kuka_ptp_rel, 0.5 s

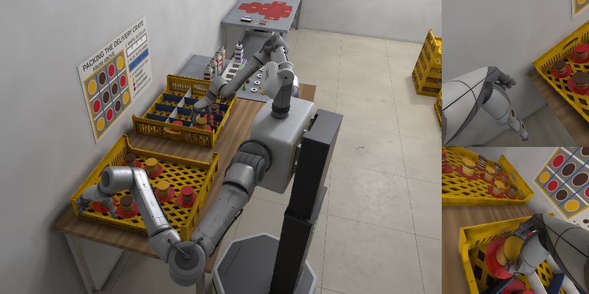R joints 84 83 -115 121 65 -15 22, 570 -313 878, 0 0 -100, 68 73 0, 51, tips 13 15 134, 25 81 135, 7 81 136, -11 47 60. L joints -5 80 15 128 62 -77 43, 506 522 1030, 0 0 -100, -99 -17 0, 104, tips 9 10 133, 25 -112 135, 6 -113 135, -11 -113 131. Torso joints 705. Base. Camera -248 1103 2032, 34 -70 -63, -89 -46 2

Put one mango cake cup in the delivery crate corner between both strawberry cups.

R: PTP_REL {A1 -10.70, A2 -3.01, A3 5.75, A4 -4.12, A5 -10.10, A6 1.35, A7 5.54}
R: GRIP(35.8)
L: PTP_REL {A1 -0.10, A2 -0.04, A3 0.11, A4 0.02, A5 0.00, A6 0.00, A7 -0.04}
